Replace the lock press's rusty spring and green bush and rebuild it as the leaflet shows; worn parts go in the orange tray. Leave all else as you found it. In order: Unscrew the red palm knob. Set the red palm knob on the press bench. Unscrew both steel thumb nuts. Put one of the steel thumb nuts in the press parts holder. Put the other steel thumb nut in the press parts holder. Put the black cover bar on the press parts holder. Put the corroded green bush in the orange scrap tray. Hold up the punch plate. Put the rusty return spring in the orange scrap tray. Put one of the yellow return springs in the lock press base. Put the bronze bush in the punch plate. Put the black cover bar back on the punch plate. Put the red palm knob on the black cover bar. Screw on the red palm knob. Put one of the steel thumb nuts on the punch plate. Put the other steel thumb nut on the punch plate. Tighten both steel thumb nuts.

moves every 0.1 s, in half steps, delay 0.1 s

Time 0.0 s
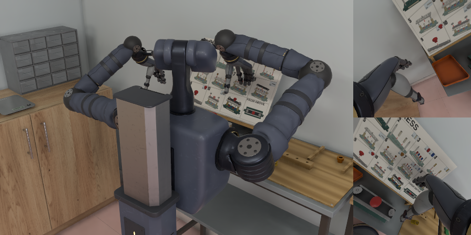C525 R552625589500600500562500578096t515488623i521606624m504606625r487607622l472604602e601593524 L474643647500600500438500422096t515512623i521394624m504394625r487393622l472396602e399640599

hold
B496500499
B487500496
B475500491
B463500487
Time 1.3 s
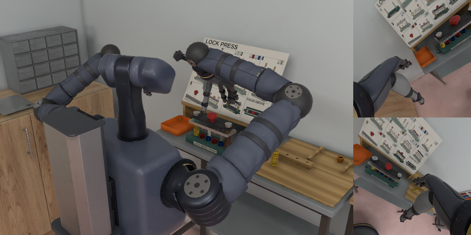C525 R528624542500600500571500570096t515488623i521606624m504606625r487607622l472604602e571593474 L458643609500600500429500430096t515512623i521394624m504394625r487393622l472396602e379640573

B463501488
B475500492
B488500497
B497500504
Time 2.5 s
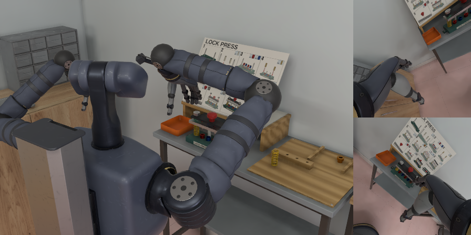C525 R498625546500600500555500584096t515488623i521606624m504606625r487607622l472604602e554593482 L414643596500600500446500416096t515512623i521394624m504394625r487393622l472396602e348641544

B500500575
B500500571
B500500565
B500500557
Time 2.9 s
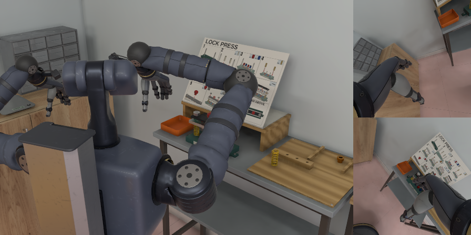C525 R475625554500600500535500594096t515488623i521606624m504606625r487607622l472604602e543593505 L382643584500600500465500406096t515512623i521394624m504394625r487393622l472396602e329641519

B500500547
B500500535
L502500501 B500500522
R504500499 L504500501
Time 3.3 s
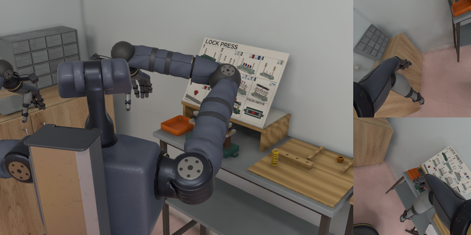C525 R460625557500600500522500597096t515488623i521606624m504606625r487607622l472604602e534593518 L365643574500600500478500402096t515512623i521394624m504394625r487393622l472396602e319641501

L504500501 B508500494
B522500480
R504502507 L504502507 B536499468
R508506512 L506504513 B547498458
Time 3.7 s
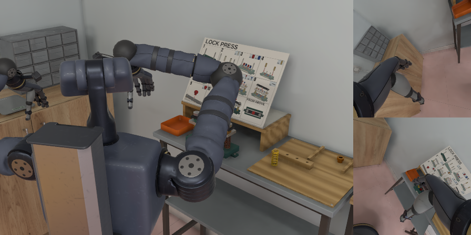C525 R465624561500600501525499597096t515488623i521606624m504606625r487607622l472604602e535593521 L370642582500600501475501403096t515512623i521394624m504394625r487393622l472396602e321640506

L507502508 B555498452
B557498451
B554498453
B547498458
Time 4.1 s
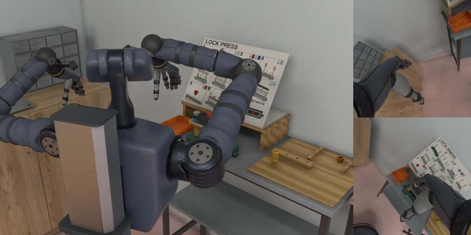C525 R488625581500600500538500592096t515488623i521606624m504606625r487607622l472604602e551594530 L398643615500600500462500408096t515512623i521394624m504394625r487393622l472396602e336639544

B536499469
B522500482
R494496493 L493496492
hold
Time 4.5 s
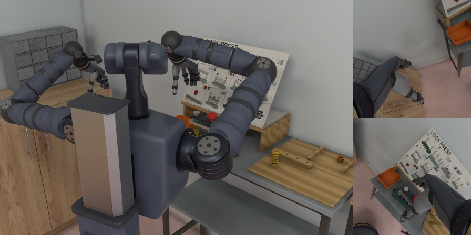C525 R503625591500600500546501589096t515488623i521606624m504606625r487607622l472604602e563594535 L415643633500600499454499411096t515512623i521394624m504394625r487393622l472396602e350639570

hold
hold
R503502503
hold
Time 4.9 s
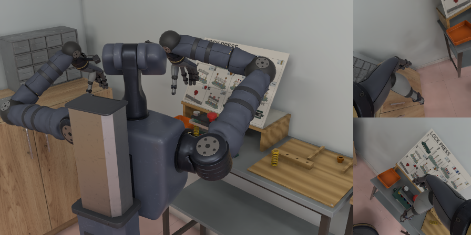C525 R502625590500600500546500589096t515488623i521606624m504606625r487607622l472604602e563593535 L414643631500600500454500411096t515512623i521394624m504394625r487393622l472396602e350640570

hold
hold
hold
hold
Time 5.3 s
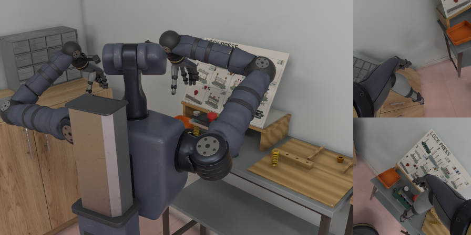C525 R502625590500600500546500589096t515488623i521606624m504606625r487607622l472604602e563593535 L414643631500600500454500411096t515512623i521394624m504394625r487393622l472396602e350640570

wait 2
L502500499499500498500
L504502501
L507504502499500496500e504510505
L511506503496502495500e507514510
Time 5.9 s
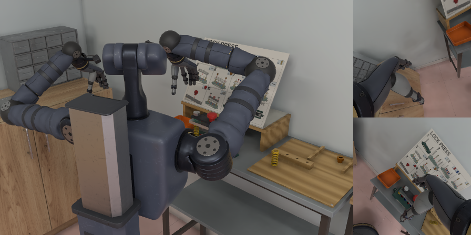C525 R502625590500600500546500589096t515488623i521606624m504606625r487607622l472604602e563593535 L414643631501600500454500411096t515512623i521394624m504394625r487393622l472396602e350640570

L513506502496502495500
L516506504498502492500e506508507
L520506503498502492500e510516512
L524506503496504493500e511518516
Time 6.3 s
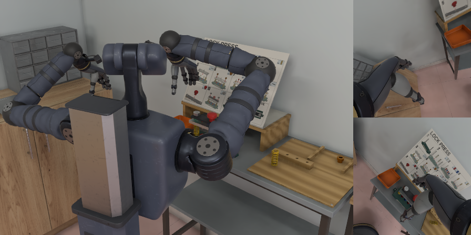C525 R502625590500600500546500589096t515488623i521606624m504606625r487607622l472604602e563593535 L417644632505600497453500412096t515512623i521394624m504394625r487393622l472396602e351642572

L528506504496504493500e511514516
L533504505495506491500e516512520
L538502503497506490500e519512524
L543500504498508492500e520508525
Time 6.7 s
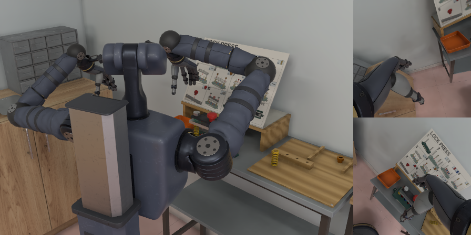C525 R502625590500600500546500589096t515488623i521606624m504606625r487607622l472604602e563593535 L424646633511599494450500413096t515512623i521394624m504394625r487393622l472396602e354645576

L547498503498508492500e520504525
L551494502498510492500e525500530
L552494500498510494500e528496531
L554490499499510496500e525488530
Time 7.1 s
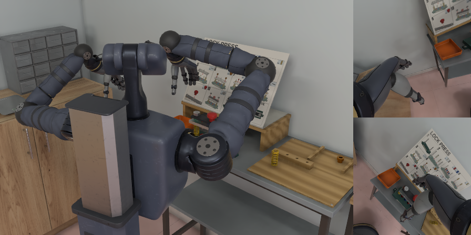C525 R502625590500600500546500589096t515488623i521606624m504606625r487607622l472604602e563594535 L434645633516598491445501417096t515512623i521394624m504394625r487393622l472396602e359646582

L555488496499510498500e528482531
L555484495500510500500e525478528
L553484495502510501500e524474526
L550482494502510501500e524472524
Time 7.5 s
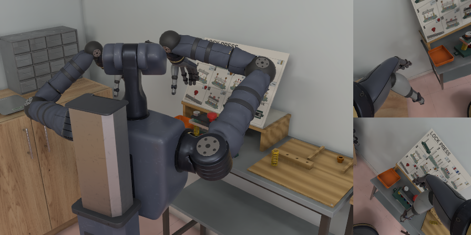C525 R502625590500600500546500589096t515488623i521606624m504606625r487607622l472604602e563593535 L446643632516598489438501421096t515512623i521394624m504394625r487393622l472396602e365643589

L548480492503510503500e526472526
L544480493506508505500e523462522
Re499500498 L540480493506506505500e521462517
L533480492506506507500e520460513
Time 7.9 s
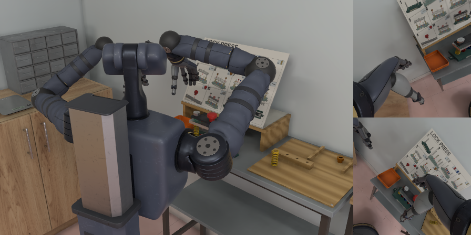C525 R502625590500600500546500589096t515488623i521606624m504606625r487607622l472604602e563594535 L456639631512599491433501426096t515512623i521394624m504394625r487393622l472396602e371636594

L529482494506504507500e518462511
L526482495506502507500e515462508
L522482496504502507500e512462505
L516484497504502507500e511466503
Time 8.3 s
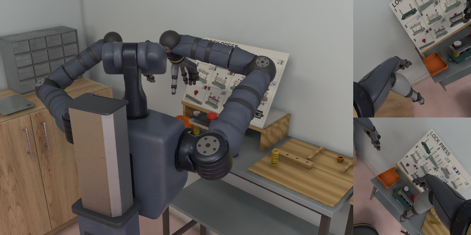C525 R502625590500600500546500589096t515488623i521606624m504606625r487607622l472604602e563593535 L462635630507600495431501428096t515512623i521394624m504394625r487393622l472396602e375627597

L512486499506500507500e511466501
L510488497506500505500e506472498
L508488498503500503500e504480499
L504490499503500503500e504482499
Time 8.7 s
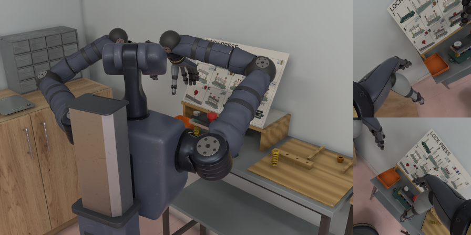C525 R502625590500600500546500589096t515488623i521606624m504606625r487607622l472604602e563593535 L465632630502600498430500428096t515512623i521394624m504394625r487393622l472396602e377620597

L504494499503500503500e504484499
L502496499
hold
hold
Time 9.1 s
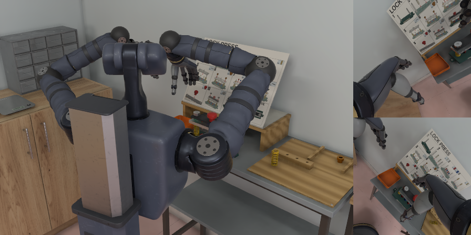C525 R502625590500600500546500589096t515488623i521606624m504606625r487607622l472604602e563593535 L466630630500600500430500428096t515512623i521394624m504394625r487393622l472396602e378617597

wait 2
Lr500504501
Li501500500m501500500r500524499l501512505
Li502500500m502500500r501558481l505543504
Lr502560455l507563481
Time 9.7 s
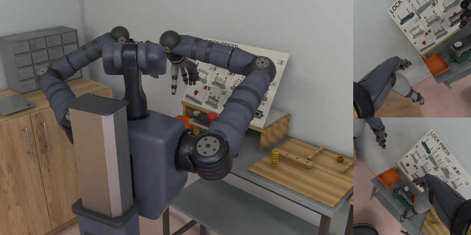C525 R502625590500600500546500589096t515488623i521606624m504606625r487607622l472604602e563593535 L466630630500600500430500428096t515512623i521394624m504394625r487400622l472398604e378617597

Li502500500r502539451l505551456
Lr502512467l503524457
hold
Ll500499491
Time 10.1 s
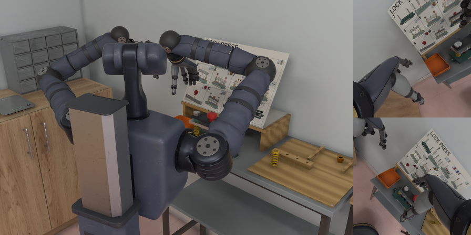C525 R502625590500600500546500589096t515488623i521606624m504606625r487607622l472604602e563593535 L466630630500600500430500428096t515512623i524395624m506394625r489460573l478463569e378617597

Lr500500498
Rr500497501 Lr500499495l500499497
Ri501500500m501500500r500476499l501488505
Ri502500500m502500500r501442481l505457504
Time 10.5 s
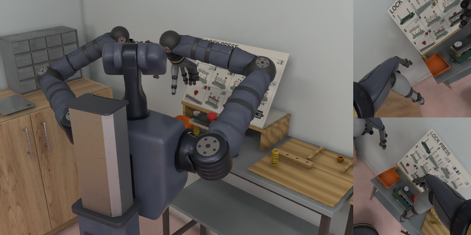C525 R502625590500600500546500589096t515488623i521606624m504606625r487606622l472604602e563593535 L466630630500600500430500428096t515512623i524395624m506394625r490460569l478462560e378617597

Rr502439455l507437481
Ri502500500r502461450l505449456
Rl503477457
Rr501499488
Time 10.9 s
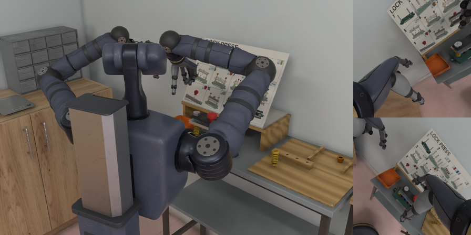C525 R502625590500600500546500589096t515488623i523605624m506606625r489541582l478541586e563593535 L466630630500600500430500428096t515512623i524395624m506394625r490460566l478461559e378617597

Rl500501491
R502502499t500505501i500491501m500494500r501501495l500501496
R509506502500502500500t500512501i500485501m500488500
R520512503500504500500i500486500m500488500e511494486
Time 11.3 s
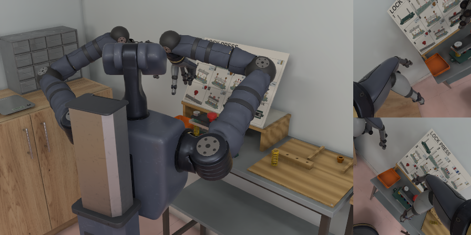C525 R502625590500600500546500589096t515489623i524603625m506605625r490540569l478539561e563593535 L466630630500600500430500428096t515512623i524395624m506394625r490460566l478461559e378617597

R532520503500508500500t500513500i500489500m500488500e519490478
R543526504500512500500t500513500i500495500m500488500e526502482
R554534505500514500500t500507500i500494500m500490500e533516486
R562542507500516500500t500506500m500495500
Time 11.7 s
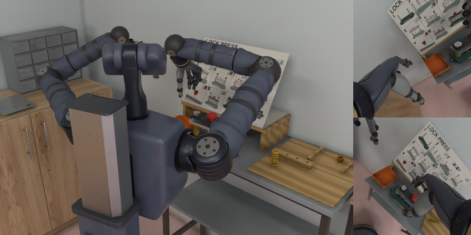C525 R508629591500600500551500586068t515505624i524587625m506589625r490541566l478539560e567593532 L466630630500600500430500428096t515512623i524395624m506394625r490460566l478461559e378617597

R569546509500516500500t500507500m500498500
R569548509500516500500t500501500
R562546507500516500500t500501500
R549546504500514500500t500498500
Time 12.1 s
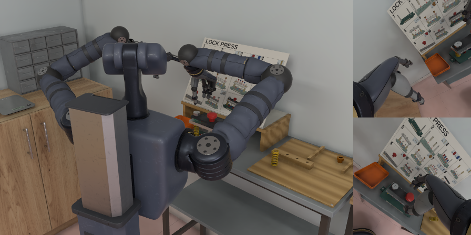C525 R523639593500600500561500580056t515512624i524583625m506584625r490541566l478539560e575599529 L466630630500600500430500428096t515512623i524395624m506394625r490460566l478461559e378617597

R537546504500514500500 L500500500
R526546503499512498500
R513544500499508498500
R504536501
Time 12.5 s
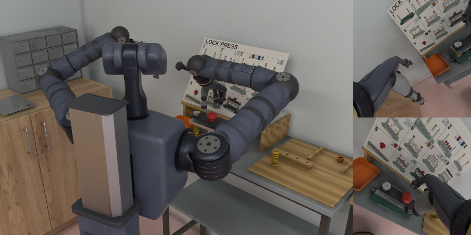C525 R531649594500600500568500573058t515511624i524583625m506584625r490541566l478539560e580604527 L466630630500600500430500428096t515512623i524395624m506394625r490460566l478461559e378617597

R500526500
R500516500
hold
hold
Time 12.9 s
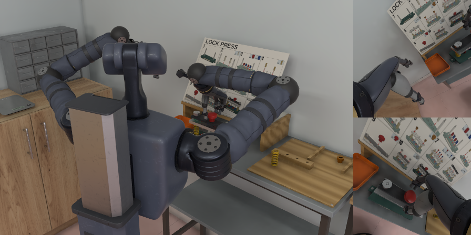C525 R532655594500600500569500572058t515511624i524583625m506584625r490541566l478539560e580607528 L466630630500600500430500428096t515512623i524395624m506394625r490460566l478461559e378617597

R499500498
hold
R498500494
R493500477500502500500
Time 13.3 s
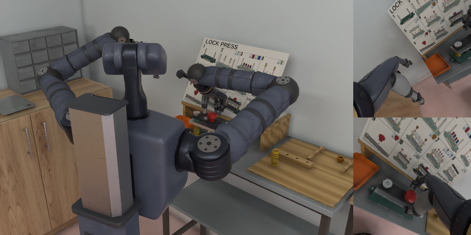C525 R532655594500600500569500572058t515511624i524583625m506584625r490541566l478539560e580607528 L466630630500600500430500428096t515512623i524395624m506394625r490460566l478461559e378617597

R481498472
R463498496
R449500519500500500500
R446500516i500494500m501495499
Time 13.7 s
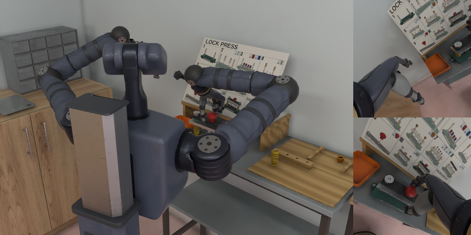C525 R529655591500600500571500571062t515511624i524588625m505587626r490541566l478539560e579606529 L466630630500600500430500428096t515512623i524395624m506394625r490460566l478461559e378617597

R455500494m502490499e474488518
R469500472i500499500m501487499e487474498
R485500454i500501500m499486499e497468484
R505500446m497487499e514478475
